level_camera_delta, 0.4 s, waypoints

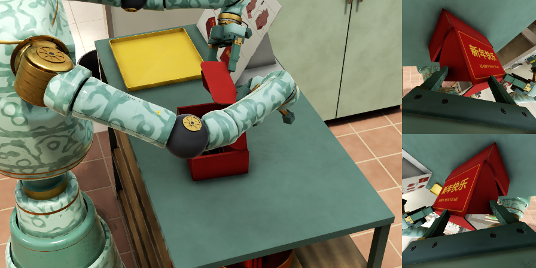R 75 1017 1369, -43 69 58, -28 51 -81, 94. L 39 1019 1565, -19 68 -71, 57 -51 -64, 93. Base. Camera 1228, -1 63 78, 100 2 0

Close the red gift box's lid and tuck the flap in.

R469513507522505496491 L473512481481494488491 B500500500
